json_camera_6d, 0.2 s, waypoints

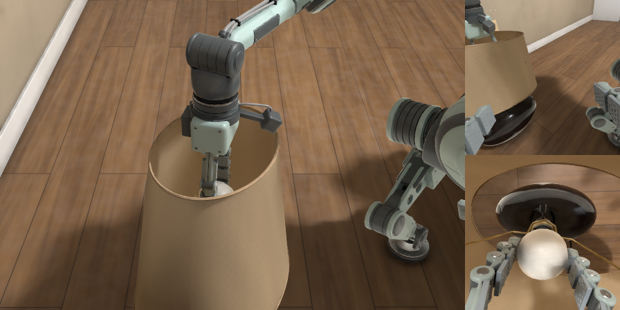R -26 64 910, -1 80 60, -23 58 -78, 58. L 331 35 765, -66 -16 73, 69 -51 51, 116. Camera 976, 1 -80 -60
{"right": {"position": [-0.026, 0.064, 0.910], "rotation": [0.972, 0.150, -0.181, -0.235, 0.579, -0.781], "gripper": 0.058}, "left": {"position": [0.331, 0.035, 0.765], "rotation": [-0.295, -0.846, -0.444, 0.691, -0.510, 0.512], "gripper": 0.116}}

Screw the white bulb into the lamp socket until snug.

{"right": {"position": [-0.026, 0.065, 0.910], "rotation": [0.760, 0.398, -0.515, -0.650, 0.449, -0.613], "gripper": 0.054}, "left": {"position": [0.331, 0.035, 0.765], "rotation": [-0.295, -0.846, -0.444, 0.691, -0.510, 0.512], "gripper": 0.116}}
